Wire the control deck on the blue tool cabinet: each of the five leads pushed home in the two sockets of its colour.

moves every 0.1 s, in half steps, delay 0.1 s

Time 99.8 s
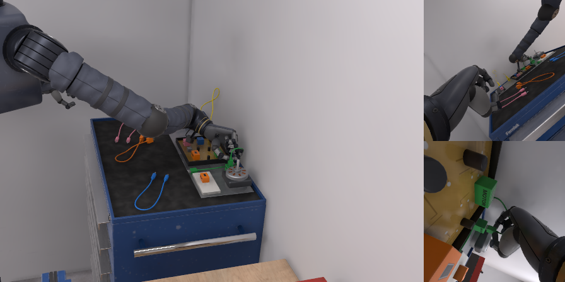C526 R527694607525540412596503529000t515537606i518559610m507545563r490543556l478542551e467646571 L391677670574567497433574503008t517470606i518436608m506457574r490460566l479461560e266660650

hold
R496518498
hold
Ri508469473
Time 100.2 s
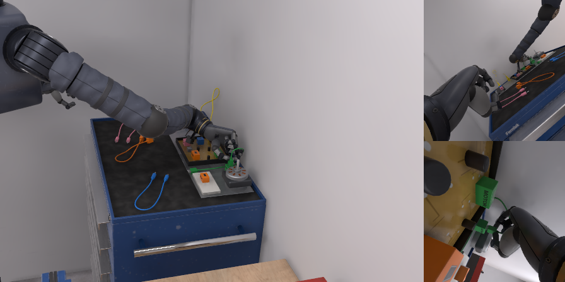C526 R527694607526540412596502529000t513538606i518560610m507545563r490543556l478542551e467646571 L392677670574567497433574503008t517470606i518436608m506457574r490460566l479461560e266660650

hold
hold
R499510497t506516490i504479487
R499506497t501502499i501497499
R498504499t500499500i500501500
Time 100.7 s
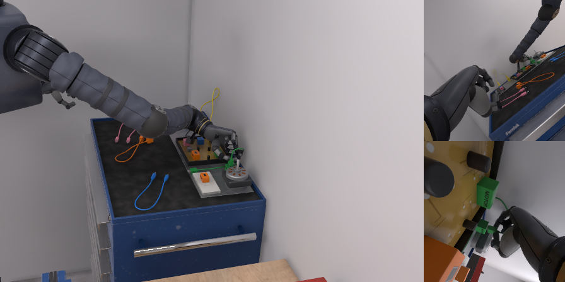C526 R527694607526540412596502529000t513538606i518560610m507545563r490543556l478542551e467646571 L392677670574567497433574503008t517470606i518436608m506457574r490460566l479461560e266660650

R499502497t500497500i500503500
R500496496501498498500t500496500i499504500
R503488495505498496500t501494501i499504499m500499502r500499502l500499501
R503486495507500495500t503496500i500501498m500499506r500498504l500498504
